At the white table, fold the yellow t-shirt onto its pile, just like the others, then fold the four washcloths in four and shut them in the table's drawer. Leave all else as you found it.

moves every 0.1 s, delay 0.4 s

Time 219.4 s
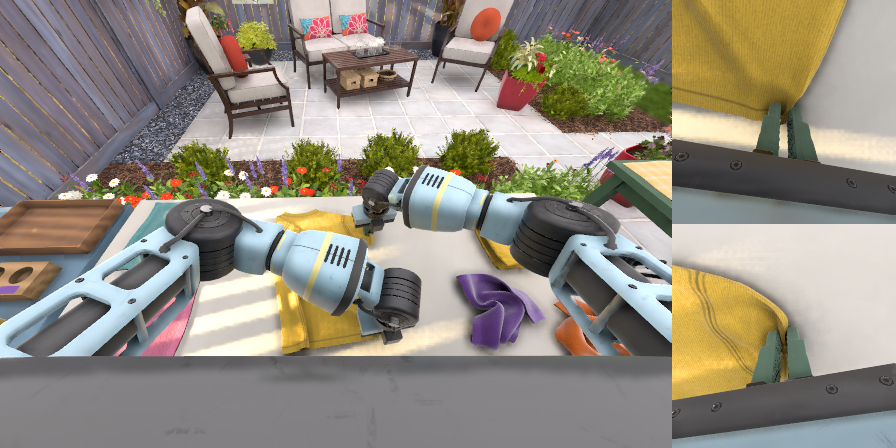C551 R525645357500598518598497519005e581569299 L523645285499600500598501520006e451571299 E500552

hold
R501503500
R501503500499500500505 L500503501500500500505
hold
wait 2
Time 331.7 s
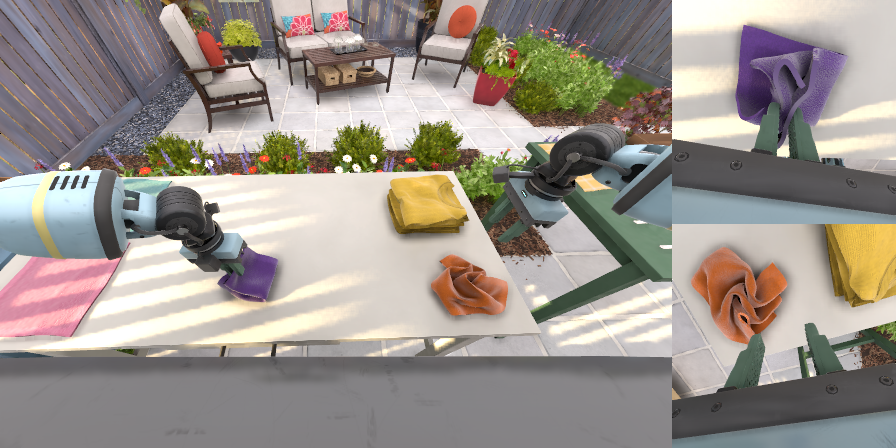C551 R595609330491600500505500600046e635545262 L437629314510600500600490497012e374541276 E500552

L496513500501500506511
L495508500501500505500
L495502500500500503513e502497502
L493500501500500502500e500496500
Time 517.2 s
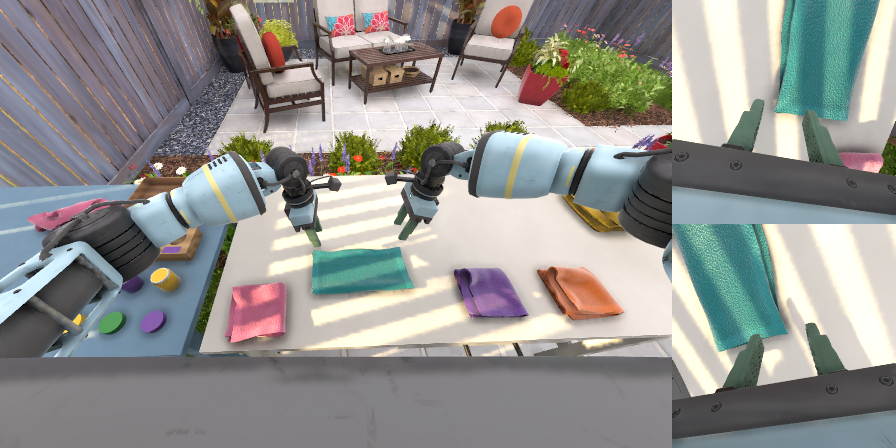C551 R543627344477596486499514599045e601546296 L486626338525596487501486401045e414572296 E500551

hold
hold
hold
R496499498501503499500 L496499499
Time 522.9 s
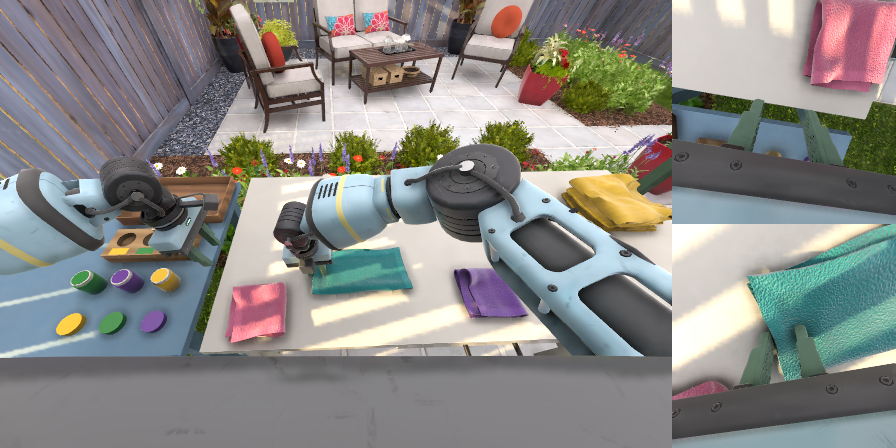C551 R487645321515599500599485501026e543551302 L426615319517598500501500400045e365560262 E500552

R505503500
hold
hold
R501503500500500500494
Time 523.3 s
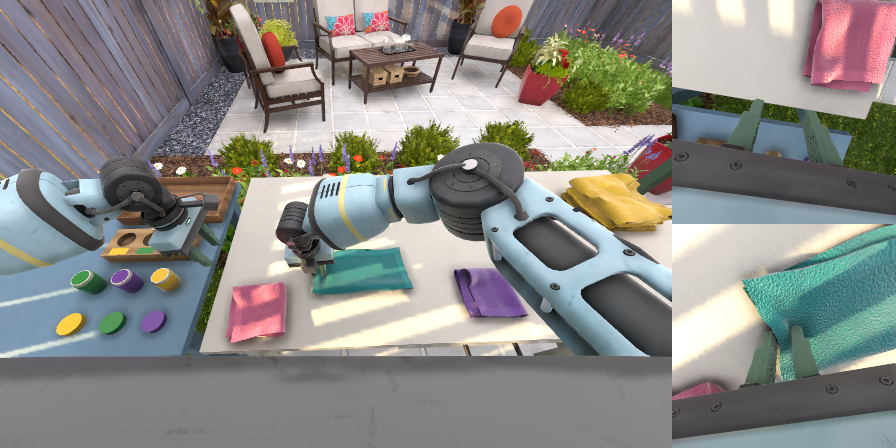C551 R489645321515599500599485501018e544551303 L426615319517598500501500400045e365560262 E500552

hold
R501503500500500501495
hold
hold
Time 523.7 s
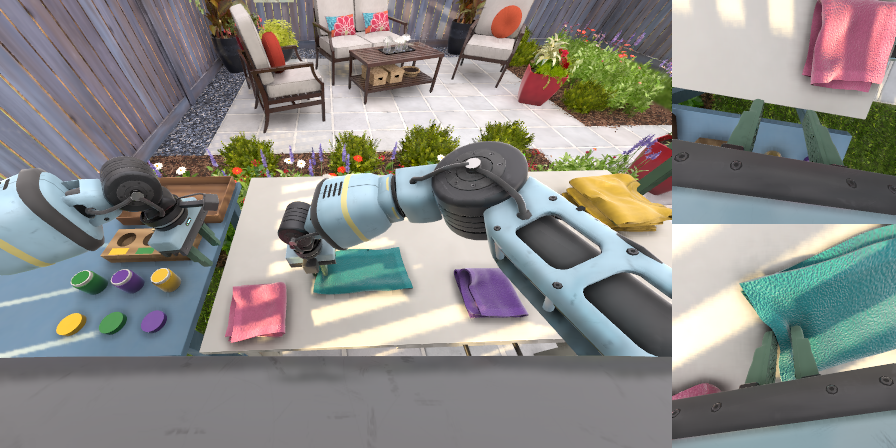C551 R489645321515599500599485501014e544551303 L426615319517599500501500400045e365560262 E500552

hold
R500503500500500500496
hold
hold
R501498500
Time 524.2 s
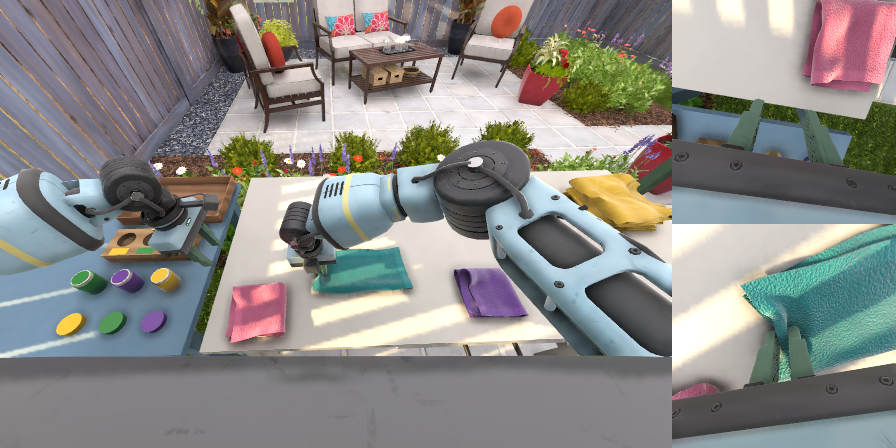C551 R490645321515599500599485501012e545551303 L426615319517599500501500400045e365560262 E500552

R502491500
R504483500500500501500
R506478500500500502500
R510476500
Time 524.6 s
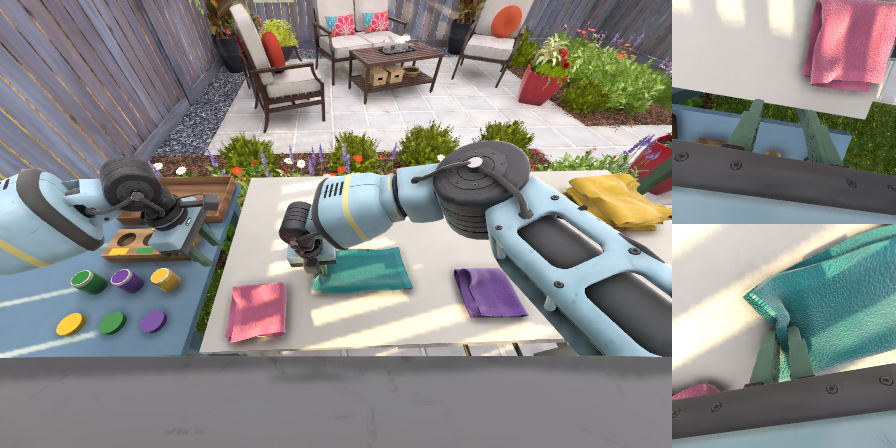C551 R490645321515599500599485501012e545550303 L426615319517599500501500400045e365560262 E500552

R512478501499500502500
R510482501499500502500
R508488501
R505494501
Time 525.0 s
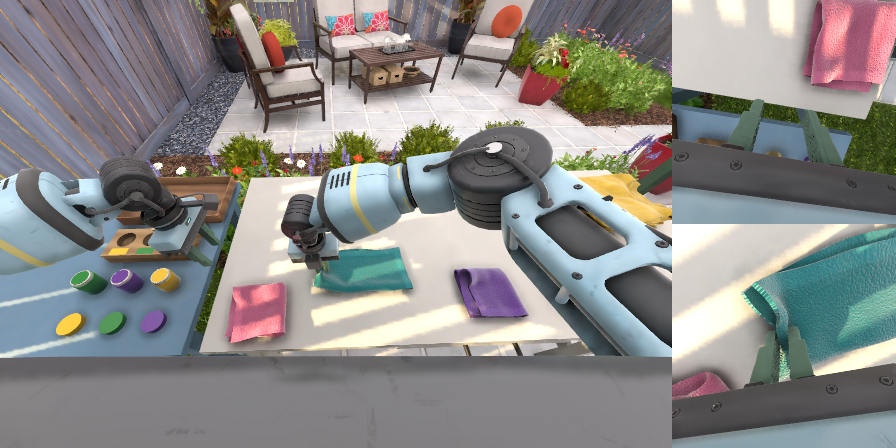C551 R492637321513599501599487501011e551544304 L426615319517598500501500400045e365560262 E500552

R502498500500500500500
R500500500
hold
hold
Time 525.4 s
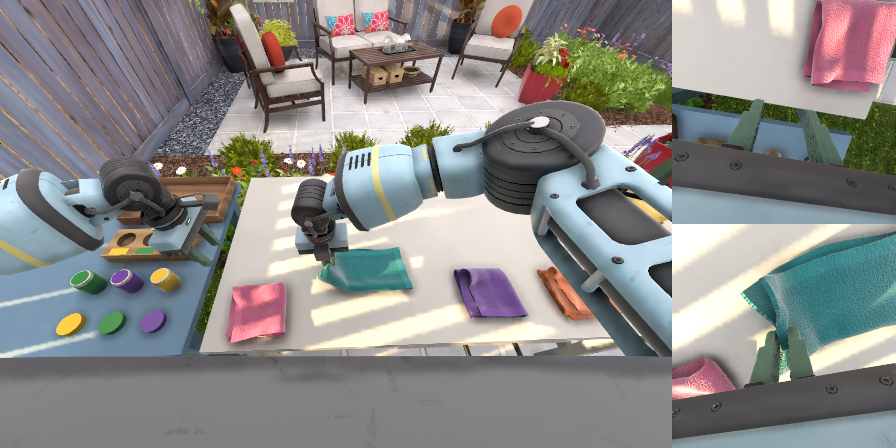C551 R496630322511599500599489501011e556540305 L426615319517598500501500400045e365560262 E500552

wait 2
R504496500500500501500
R508490501500500502500
R514485502500500503500
R517483501500500504500
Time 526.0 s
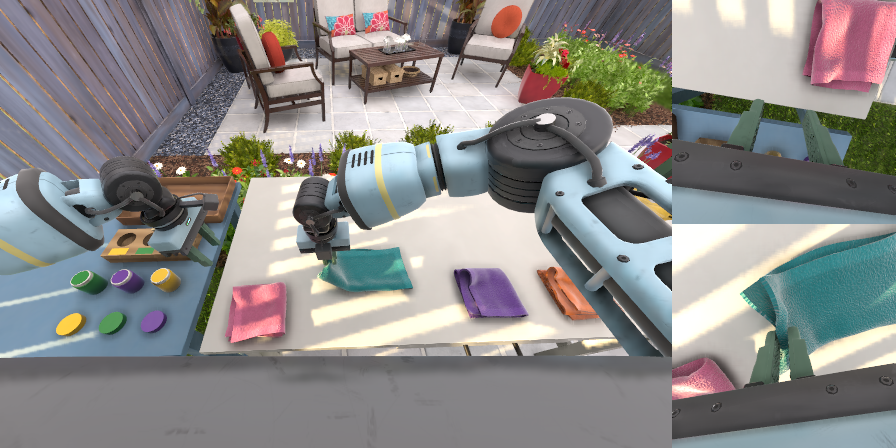C551 R496630322511599500599489501011e556540305 L426615319517599500501500400045e365560262 E500552

R520484501500500505500
R520487502499500504500
R521492502499500504500
R521496502500500506500
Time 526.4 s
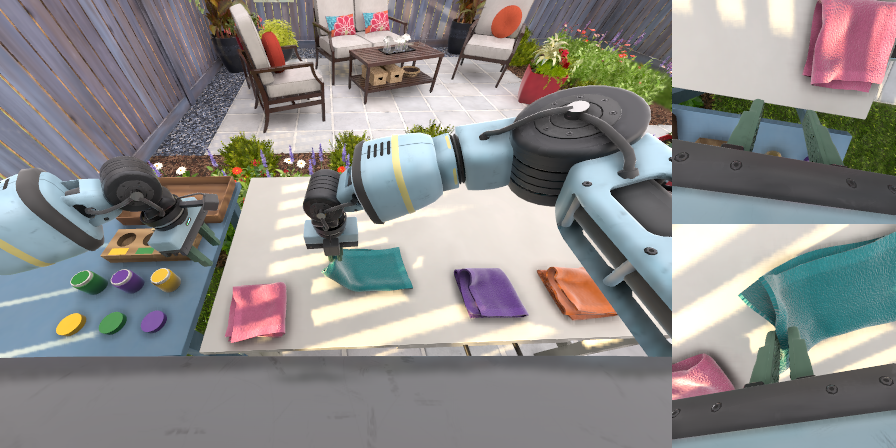C551 R501624322506600500600494501011e565535305 L426615319517598500501500400045e365560262 E500552

R522499502500500507500e533498493
R524500502500500508500e533501492
R524501503500500508500e535503490
R524503502499500509500e536506488
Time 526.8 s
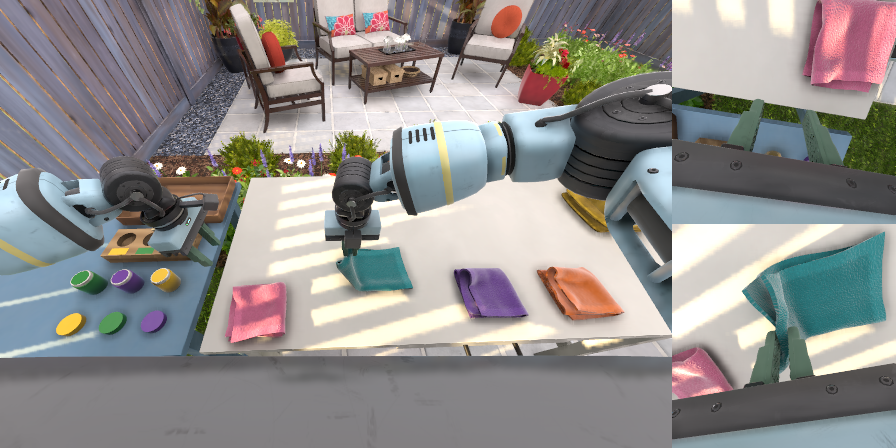C551 R511620323499600500600501501011e578533303 L426615319517598500501500400045e365560262 E500552

R522503502499500508500
R521505502500500507500
R519508503500500507500
R519511503500500507500
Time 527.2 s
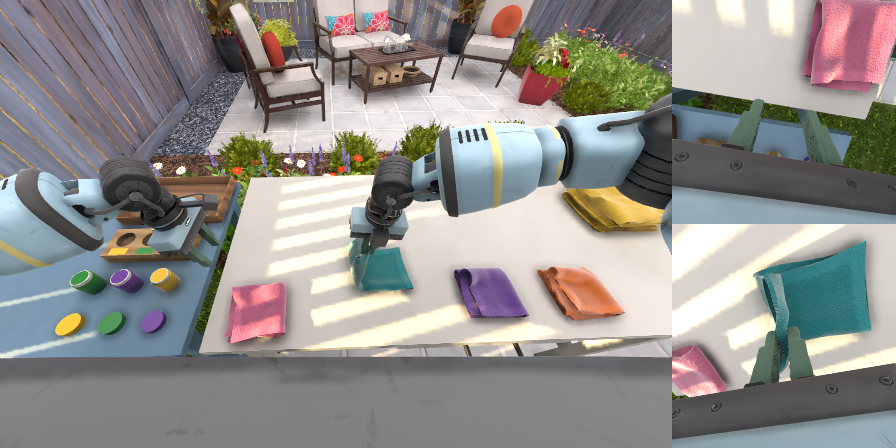C551 R521620324486599500599514501011e594534298 L426615319517598500501500400045e365560262 E500552

R518514502500500507500
R516514501500500507500
R515514501500500506500
R513513501500500505500
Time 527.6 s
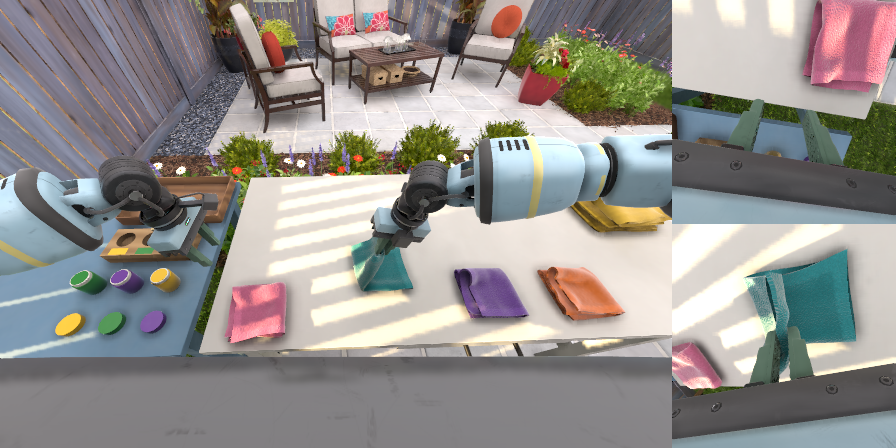C551 R530624325475597500597525501011e605538293 L426615319517598500501500400045e365560262 E500552

R512512501500500504500
R511513500500500504500
R510513500500500504500
R508513500500500503500
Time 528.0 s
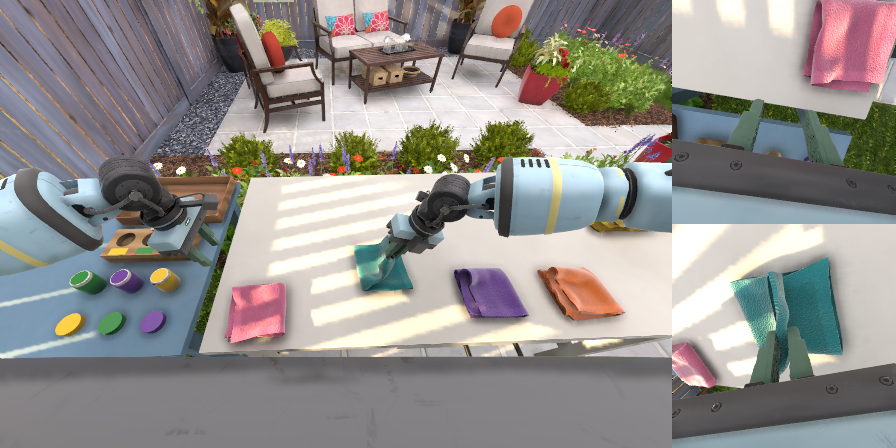C551 R536630325466594500594534501011e613544288 L426615319517598500501500400045e365560262 E500552

R505510500500500502500
R503507500500500502500
hold
R501501500
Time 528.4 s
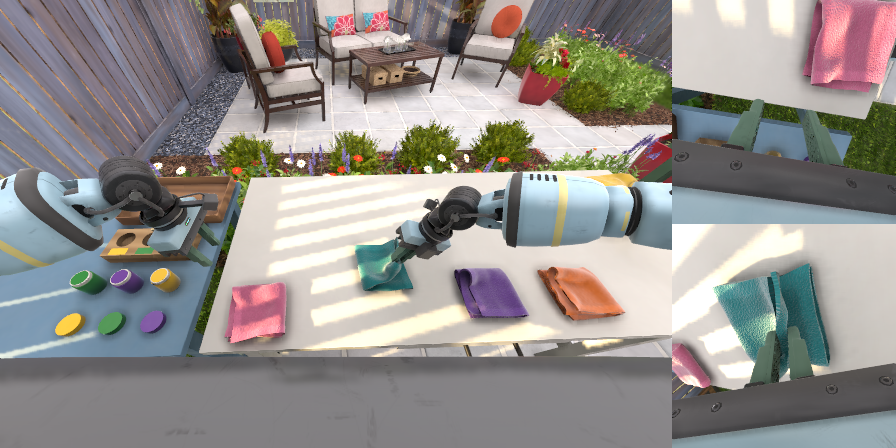C551 R541635325461592499592539501011e616548285 L426615319517599500501500400045e365560262 E500552

hold
hold
R503504499500500503500
R506506498500500505510
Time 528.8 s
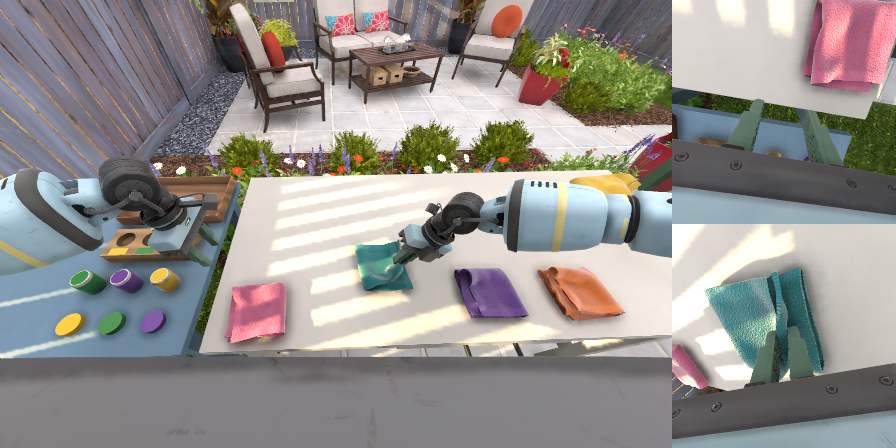C551 R541637325459591500591541501011e617550284 L426615319517599500501500400045e365560262 E500552

R507505498500500504500
R504501499500500502506
R503498500
R503498500500500500512
R505498500500500499500
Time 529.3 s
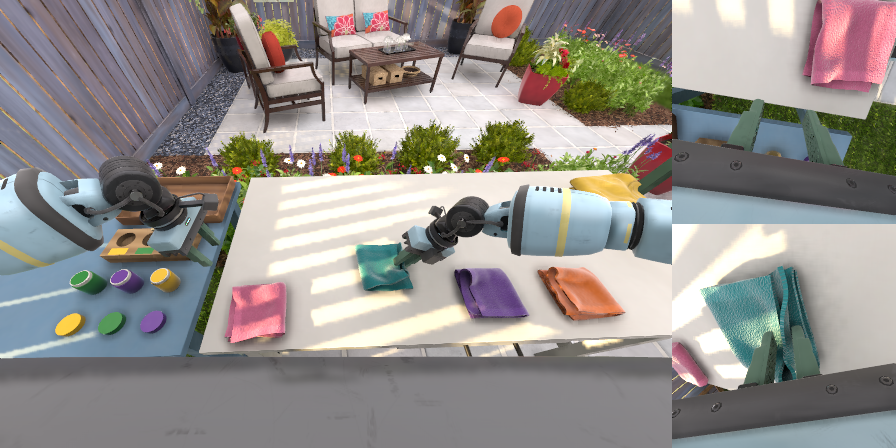C551 R543639325455589499589545501021e619552282 L426615319517599500501500400045e365560262 E500552

R507497500500500499511
R508496500500500499500
R509496500500500498500
R511495500500500497500
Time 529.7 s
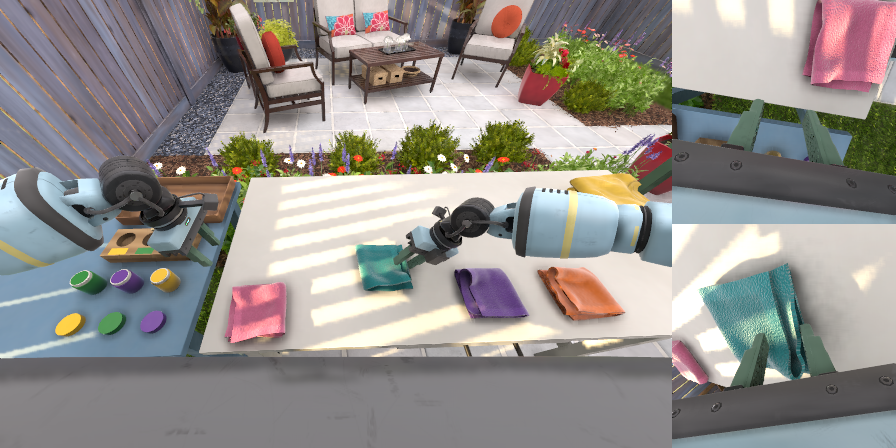C551 R545638325455589499589545501037e620552280 L426615319517598500501500400045e365560262 E500552

R512493500500500496500e503490498
R509487500500500495500e501485500
R505480500500500494500
R504477500500500493500
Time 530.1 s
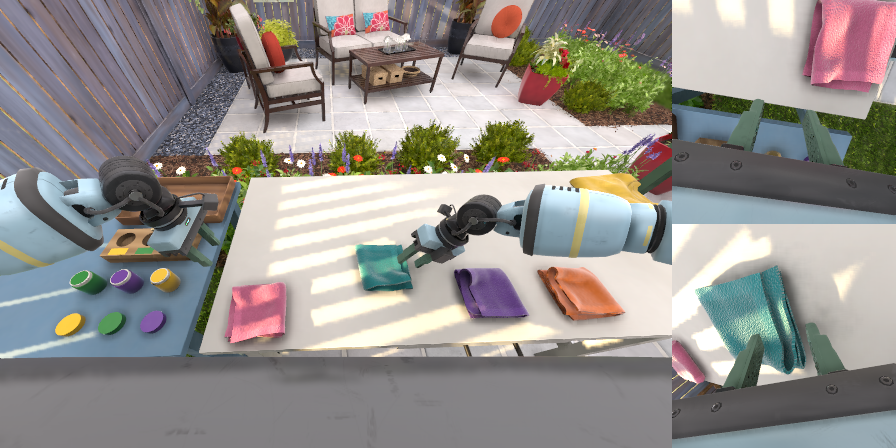C551 R549636325458591500591542501048e622550279 L426615319517598500501500400045e365560262 E500552

R504479500500500493500
R502487500500500496500
hold
hold
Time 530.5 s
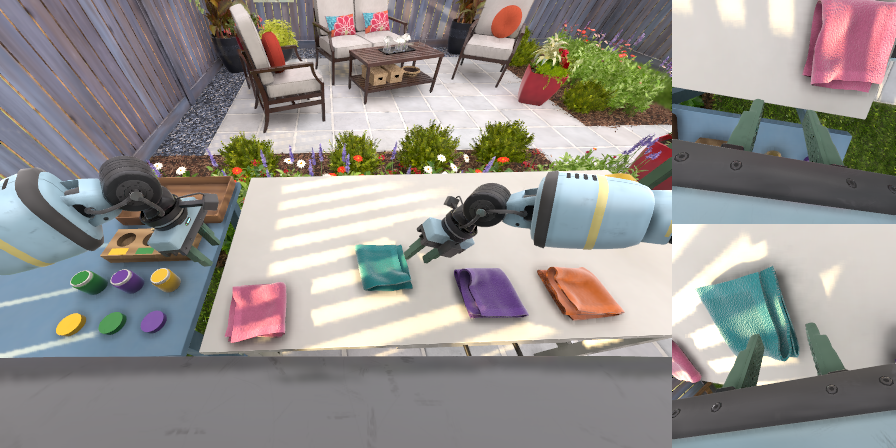C551 R552629325466594500594534501048e623544279 L426615319517598500501500400045e365560262 E500552

hold
B499499500
B497496500
B494492500
B490487500
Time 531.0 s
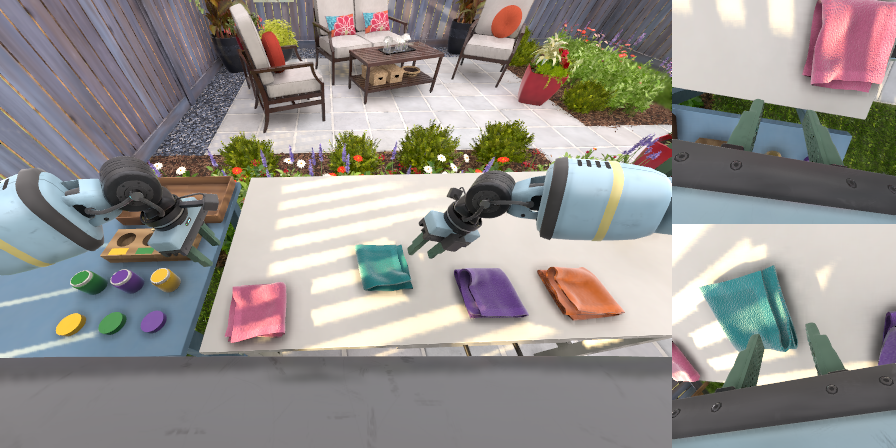C551 R553626325469595500595531501048e623541279 L426615319517599500501500400045e365560262 E500552

B486483500
B483479500
B481476501
B479473501
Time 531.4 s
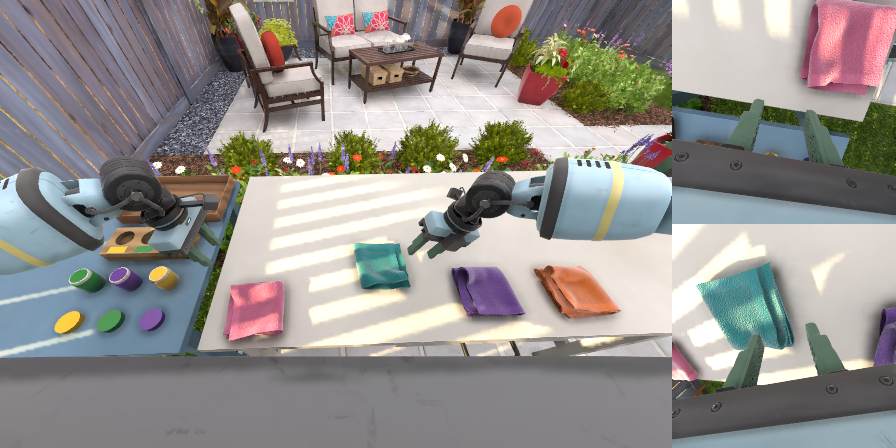C552 R553626325469595500595531501048e623541279 L426615319517598500501500400045e366560261 E500552

B476470500
B474468500
B473465501
B472464501
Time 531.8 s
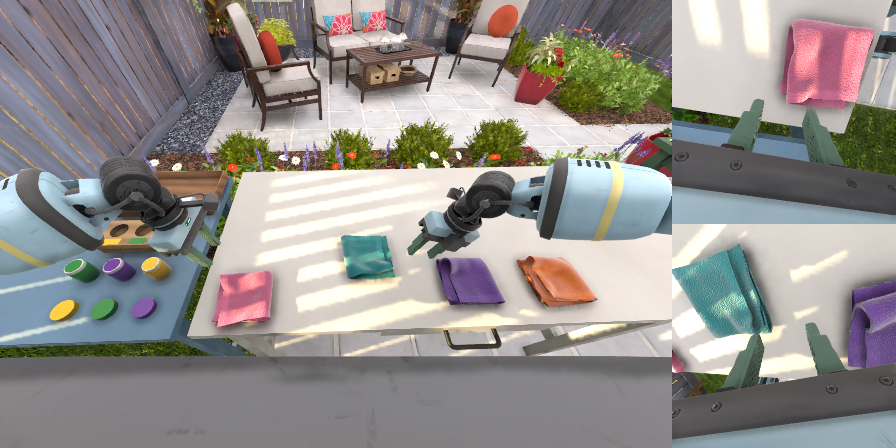C552 R553626325469595500595531501048e623542279 L426615319517598500501500400045e366560262 E500552

B471463500
B470462500
B470462501
B471463501
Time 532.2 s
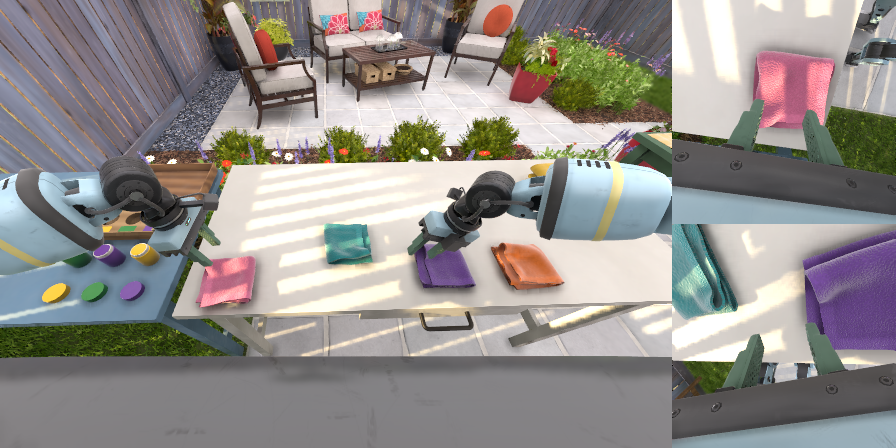C551 R553626325469595500595531501048e623542279 L426615319517598500501500400045e365560262 E500552

B471464500
B473466500
B475468501
B476470501
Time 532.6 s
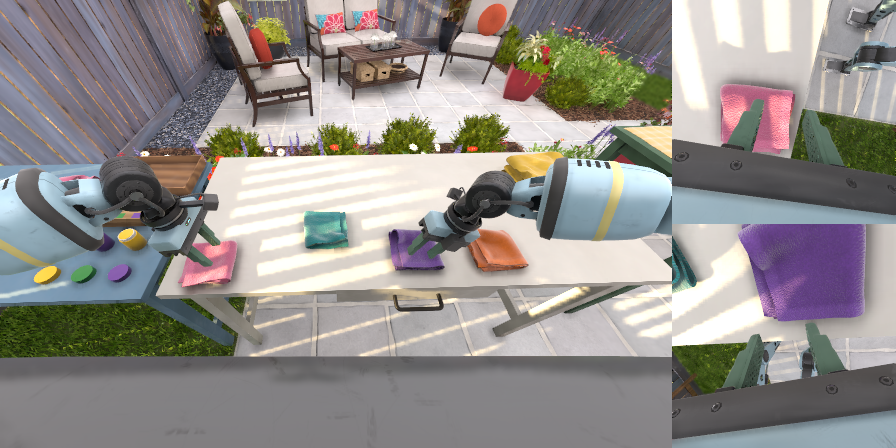C551 R553626325469595500595531501048e623542279 L426615319517599500501500400045e365560262 E500552

B478472500
B481475500
B483479500
B486483500
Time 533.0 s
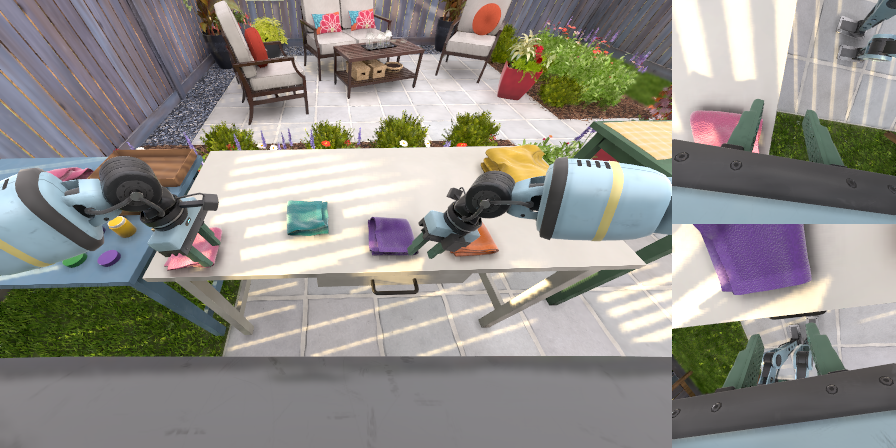C551 R553626325469595500595531501048e623542279 L426615319517599500501500400045e365560262 E500552

B490487500
B493491501
B496495500
hold
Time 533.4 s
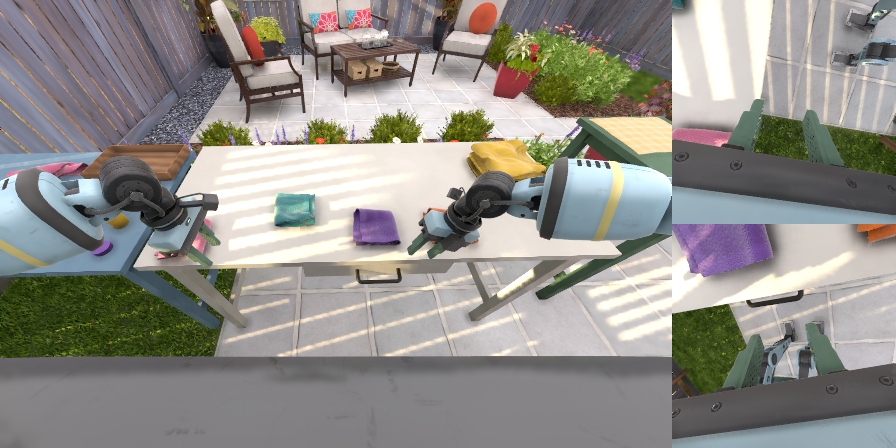C551 R553626325469595500595531501048e622542279 L426615319517599500501500400045e365560262 E500552

hold
hold
hold
hold
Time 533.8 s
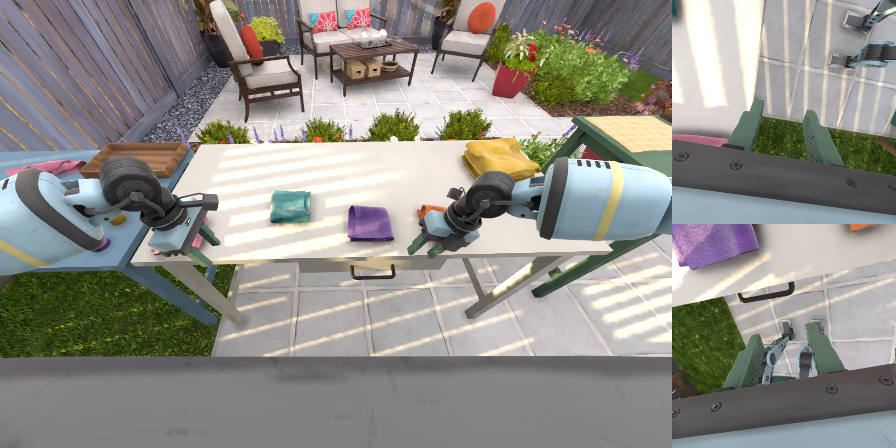C551 R553626325469595500595531501048e622542279 L426615319517599500501500400045e365560262 E500552

R498500498501497499500
R496501495503493497500
R493501493505489495500
R491502492506487494497
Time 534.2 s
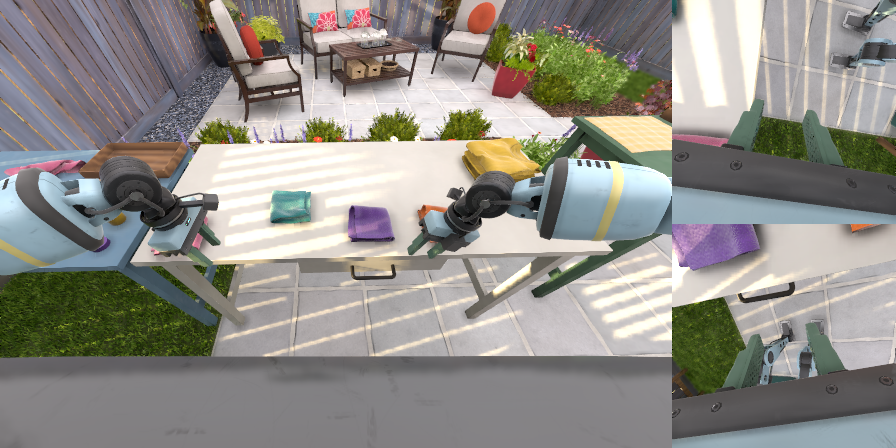C551 R553626325469595500595531501048e623542279 L426615319517599500501500400045e365560262 E500552

R491503492506485493500
R491504492506485493500
R491505493506485493500
R492506493507485493500
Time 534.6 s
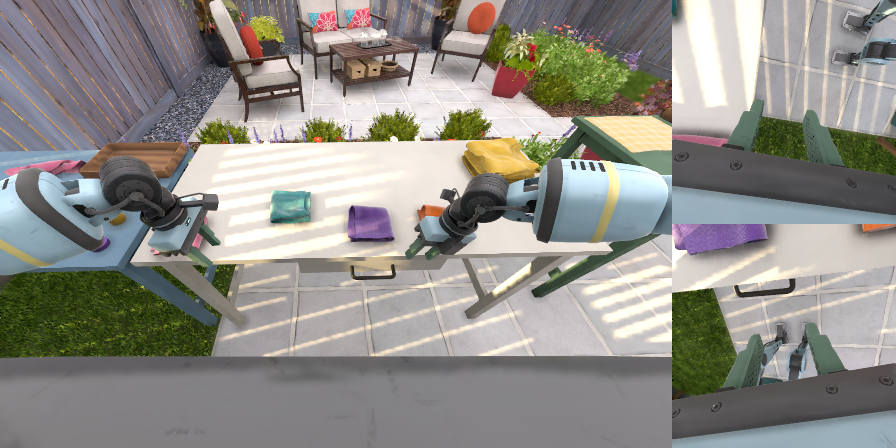C551 R550626322475597502596524517047e621540281 L426615319517599500501500400045e365560262 E500552

R491506494507485493500e488496510
R491506495506485494497e486496511
R492507496506485494500
R493508497506485493500
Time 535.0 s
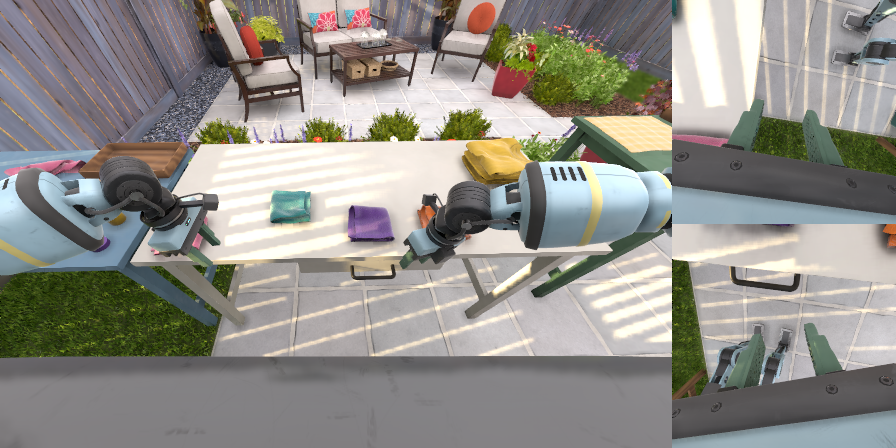C551 R546628319485599507591511540045e616540285 L426615319517599500501500400045e365560262 E500552

R492507497506485493500
R492508498506485493496
R492509499507485493500
R492509500507485494500
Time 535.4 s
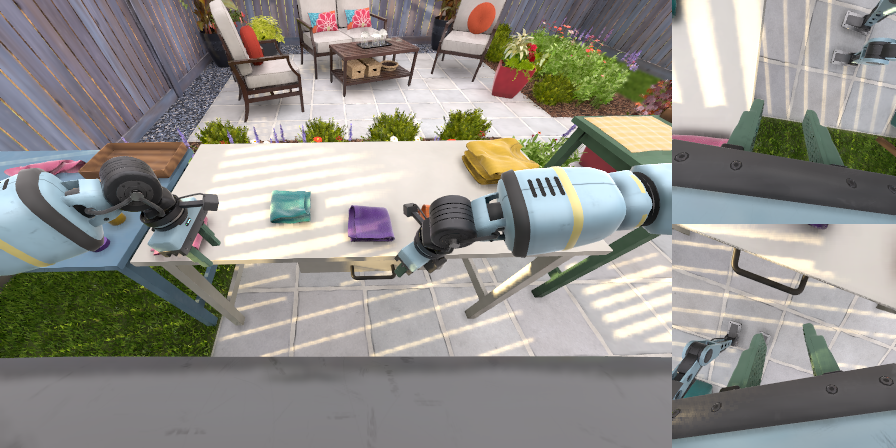C551 R543631317492599513579498561042e610539289 L426615319517599500501500400045e365560262 E500552

R492509500506485494500
R493510501506485494500e489511506
R493511502507485494500e491515505
R492512503507485494497e488512506
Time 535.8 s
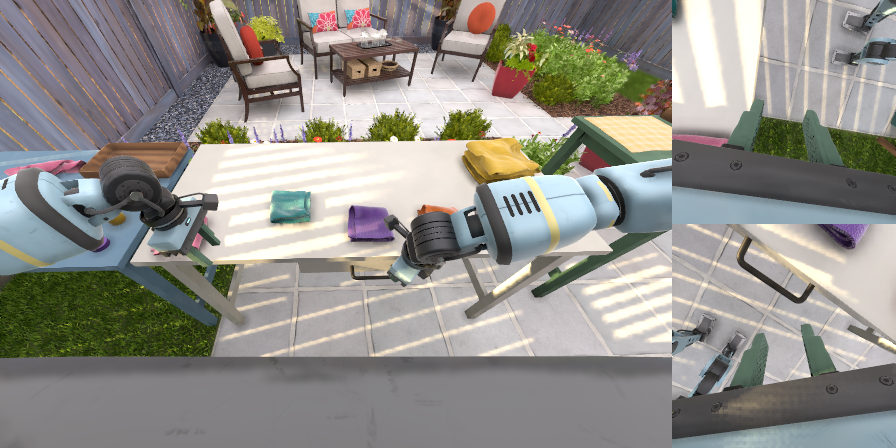C551 R539635316498598522562484576038e604540294 L426615319517599500501500400045e365560262 E500552

R492514503507485494500
R492516504508485495497e488515504
R493518504507485495500e490518503
R493519505507485494500e491520502
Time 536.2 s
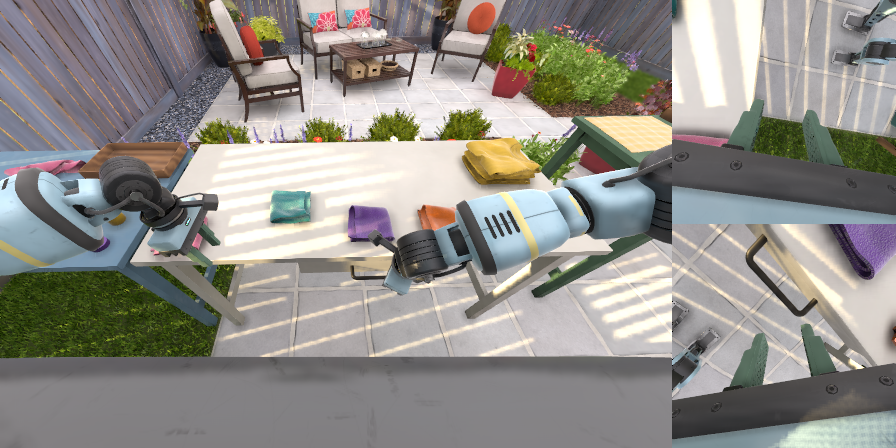C551 R536640317501595531541471586037e599545296 L426615319517599500501500400045e365560262 E500552

R493520505507485494500e490520502
R493519506507486495500e492519500
R495516505506489496500e493516500
R496512504504492497500
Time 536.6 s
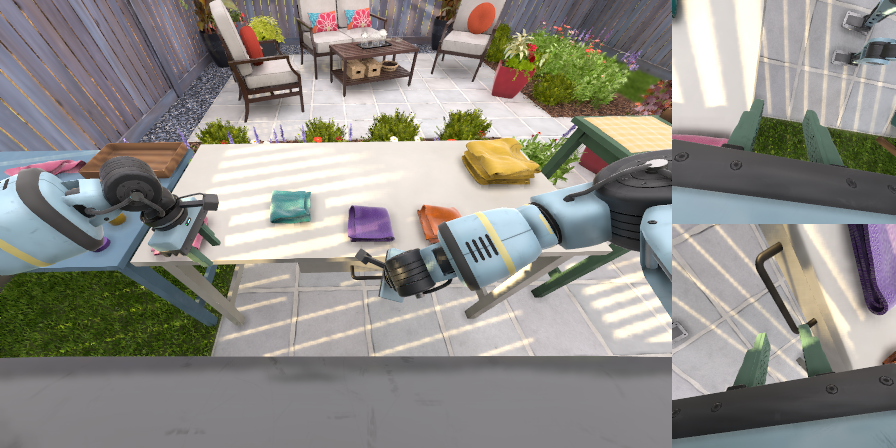C551 R533648319501591542518459589034e594552298 L426615319517599500501500400045e365560262 E500552

R498507502502495498500
hold
hold
R500503501
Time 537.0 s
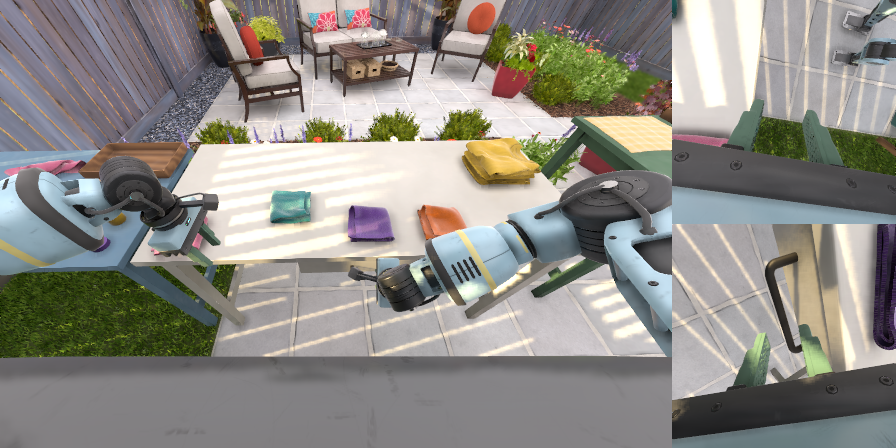C551 R530655321499587549499451587034e591559298 L426615319517599500501500400045e365560262 E500552

R500506504e504510496
R499509506e505516494
R500512508
R500514508
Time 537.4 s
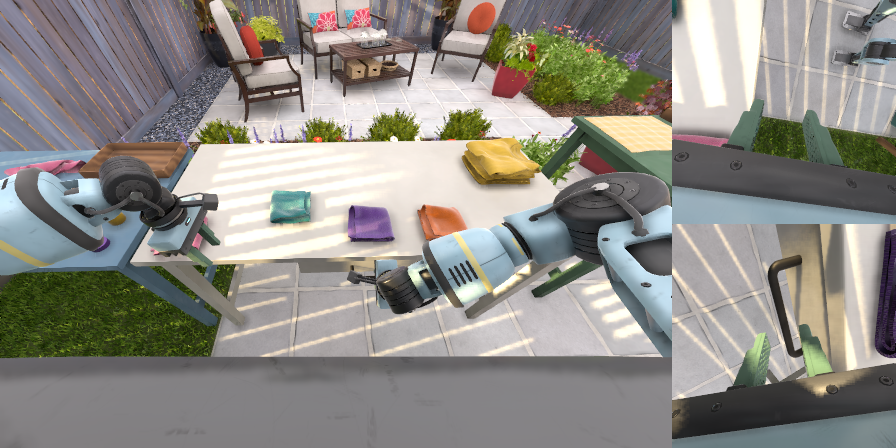C551 R530656322499587550497450587034e590559298 L426615319517599500501500400045e365560262 E500552

R500514508
R500513508
R500513508
R499510507
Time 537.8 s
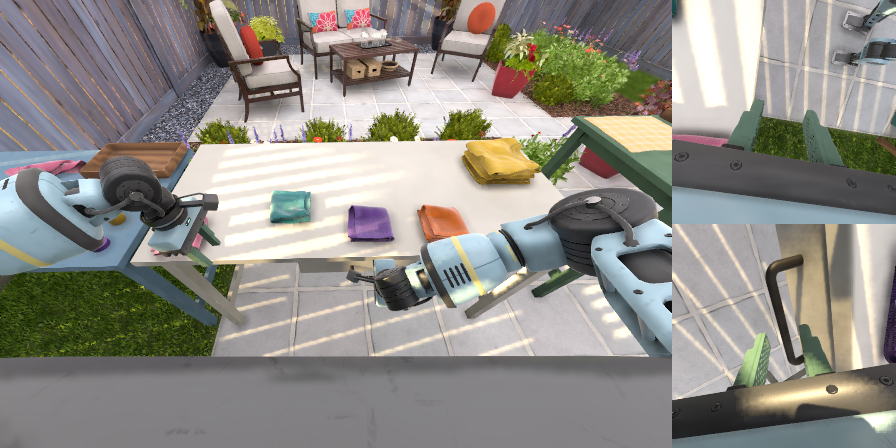C551 R530661325499587550497450587034e591565297 L426615319517599500501500400045e365560262 E500552

R499507505
hold
hold
R500500500
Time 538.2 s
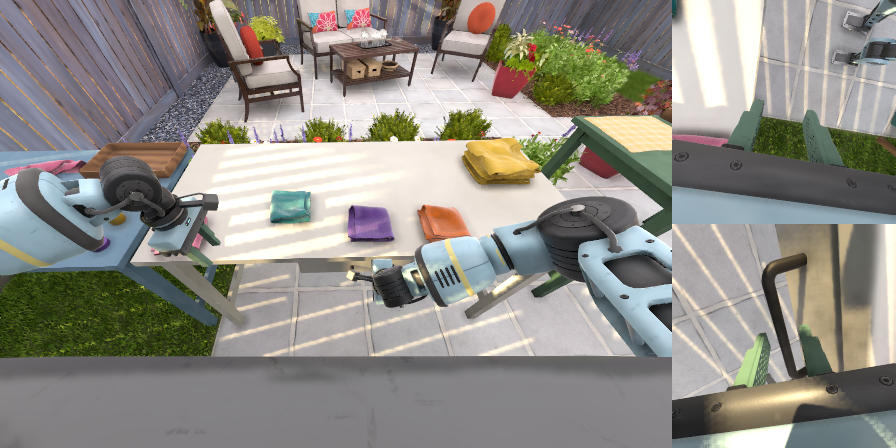C551 R530666328499587550497450587034e589568296 L426615319517599500501500400045e365560262 E500552

hold
R500500500500500500466
hold
hold
hold
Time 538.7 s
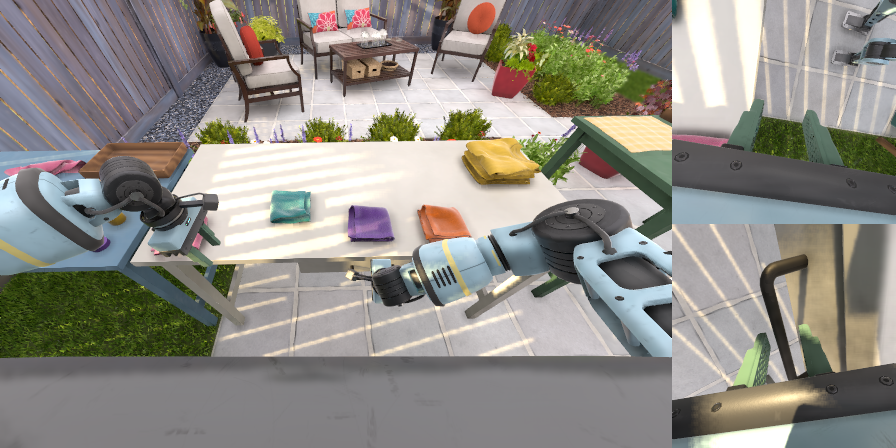C551 R530667329499587550497450587034e588569296 L426615319517599500501500400045e365560262 E500552

hold
hold
R501500499
R501500497
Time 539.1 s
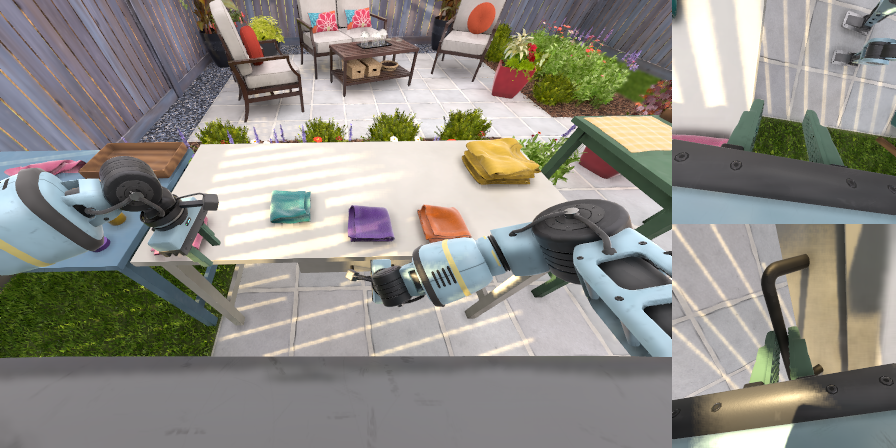C551 R530667329499587550497450587012e588569296 L426615319517599500501500400045e365560262 E500552

R501500493
R501500489499501500500
R501500485
R501500482
R501500483497501501500
R501500486
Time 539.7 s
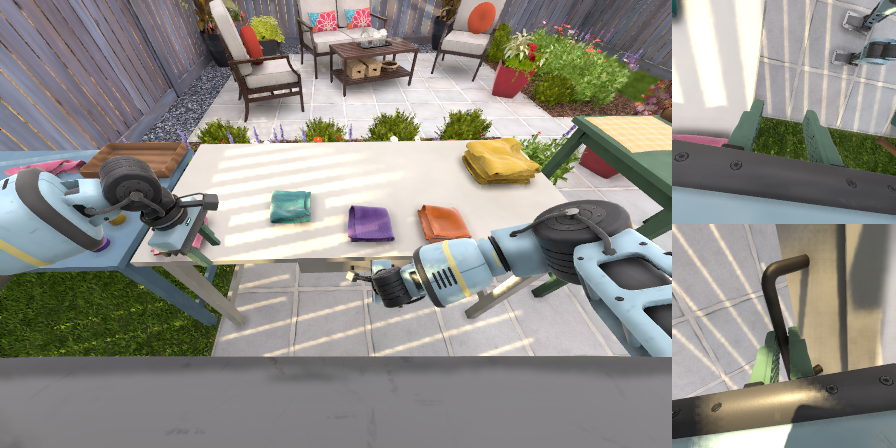C552 R530667328499586551497449586012e589569296 L426615319517598500501500400045e365560261 E500552

hold
hold
hold
R501500486498501500500e500498501
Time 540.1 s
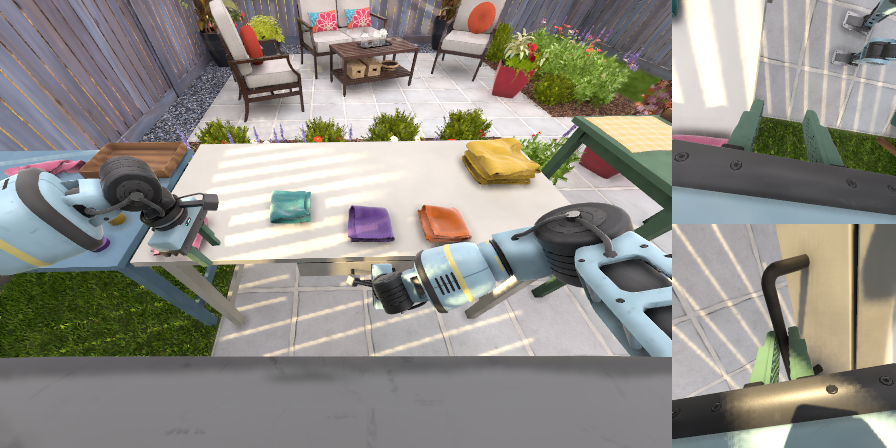C552 R530667325498587550497450587012e590570295 L426615319517598500501500400045e365560261 E500552

R501500481497501500500
R501500474496501500500
R501500470495501500500
R501500467494501500500
